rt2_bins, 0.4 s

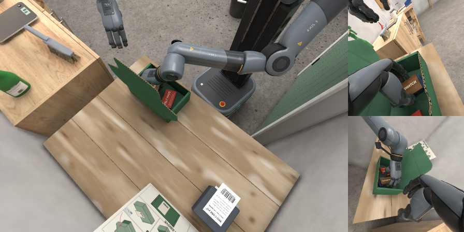R 612 -218 208, 5 -4 -100, 44 90 -1, 40, tips 17 19 123, 26 75 125, 6 75 125, -15 75 121. L 601 -59 44, 0 1 -100, -52 86 1, 40, tips 17 -15 123, 26 -70 124, 6 -72 124, -15 -72 120. Base. Camera 783 318 754, -20 -27 -94, -76 65 -2

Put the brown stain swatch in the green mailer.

0 128 128 128 128 128 128 150 128 128 128 128 128 128 128 128 128 128 128 128 128 128 126 128 128 128 189 128 128 128 128 128 128 128 128 128 128 128 128 128 128 128
